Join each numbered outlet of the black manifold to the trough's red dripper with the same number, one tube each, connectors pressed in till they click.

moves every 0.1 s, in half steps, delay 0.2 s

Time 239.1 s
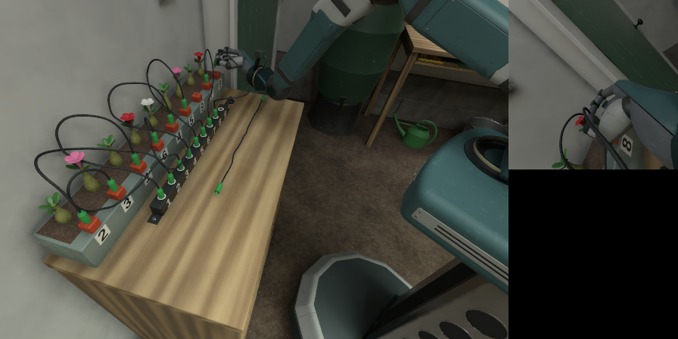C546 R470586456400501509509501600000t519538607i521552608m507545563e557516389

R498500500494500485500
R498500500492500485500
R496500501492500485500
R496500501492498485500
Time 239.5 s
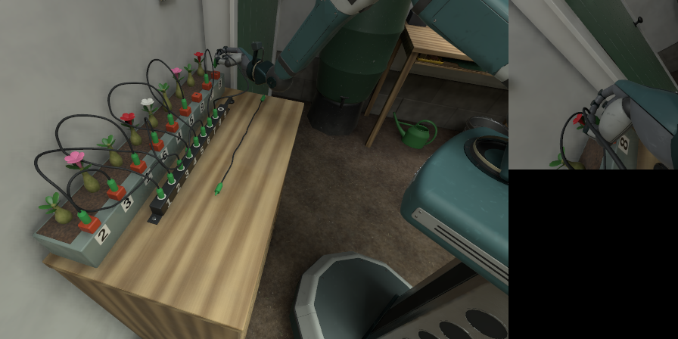C546 R469587456401512508509504600000t519538607i521552608m507545563e558511388

R496502501494498485500
R496502501494498485500
R497502503492498485500
R497502503492498485500
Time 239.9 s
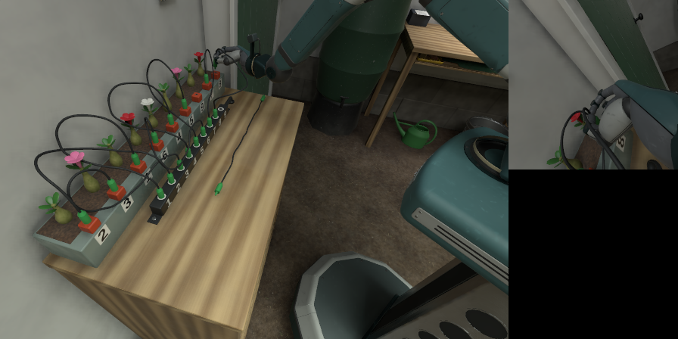C546 R469588456403523506508508599000t519538607i521552608m507545563e560508386

R498504500
R500504500
R500508500
R500508502
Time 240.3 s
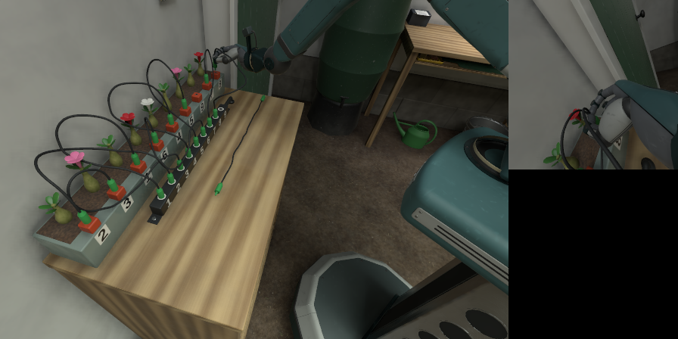C546 R468589456405530505509512599000t519538607i521552608m507545563e560507386

R500510500
R502510500
R500512500
R500512500
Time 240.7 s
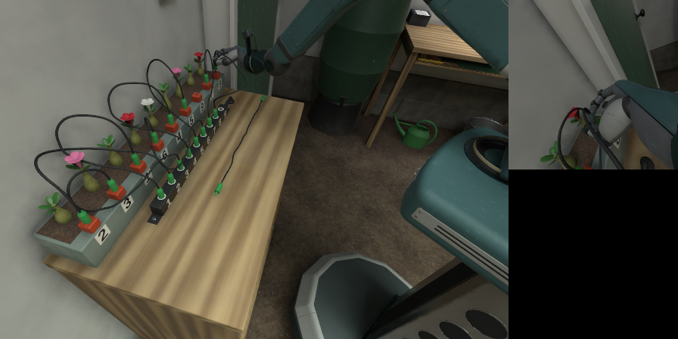C546 R468590456405530505509511599000t519538607i521552608m507545563e560508386

R500512500t500510494i499491494
Rt500511494i500490494
Rt500512493i500489493
Rt501514492i501488492
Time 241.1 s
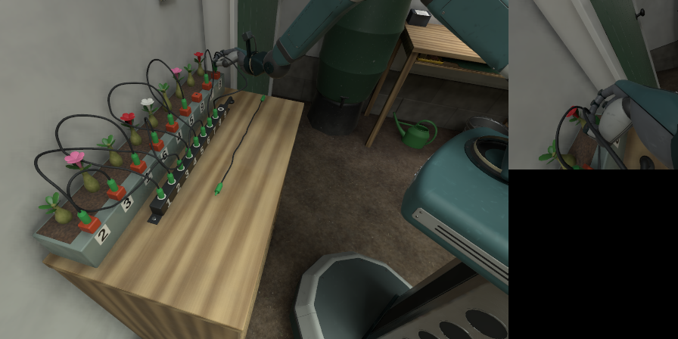C546 R468591456405530505508511599000t519538607i522552608m507545563e559509387

Rt501511494i502490494
Rt501510494i502491494m500500501
Rt501511494i502490494m500500502
R500510500
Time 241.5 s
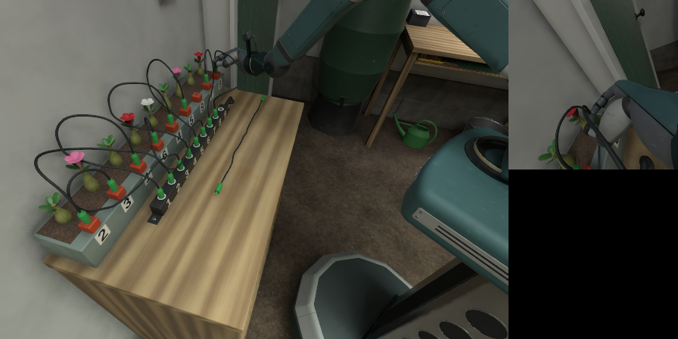C546 R468591456405530505508511599000t518538606i519551608m507545563e559509387

R500516500t501512493i502489493
R500522500
R500528500t501513492i502488492
R500532500498500499500t501514492m500500499
